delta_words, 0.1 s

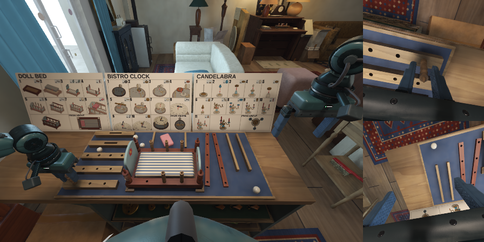R 331 295 288, 1 100 0, -100 1 2, 110. L -396 489 250, 0 100 0, -100 0 0, 28. Base. Head 0 41. Camera 561, 0 66 75, 100 0 0

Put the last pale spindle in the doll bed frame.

R right 0 L right 0 close 28 B500500500 E499499
